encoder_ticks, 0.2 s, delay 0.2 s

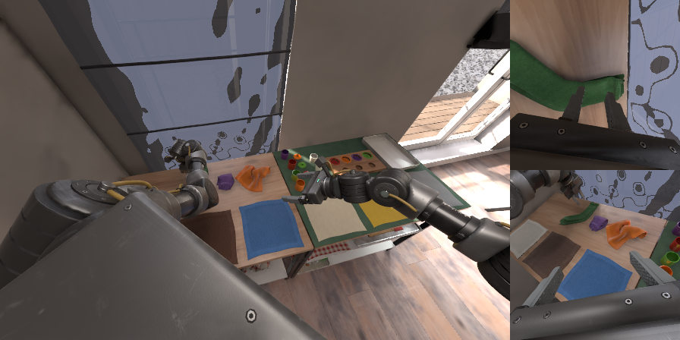R joints 71 10 -89 86 -37 0 67, 510 147 1004, 0 79 -62, 100 0 0, 110. L joints 33 14 53 63 48 -69 14, 459 678 805, 21 22 -95, 85 43 29, 34. Torso joints 841. Base. Head 34 49. Camera 115 44 1534, 54 37 -75, 56 -83 0
2855,2163,1037,3029,1630,2043,2806,110,2422,2207,2657,2764,2597,1262,2203,34,841,0,0,2048,2438,2603

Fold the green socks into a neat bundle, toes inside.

2855,2163,1037,3029,1630,2042,2806,110,2314,2228,2539,2855,2677,1105,2103,34,841,0,0,2048,2437,2603
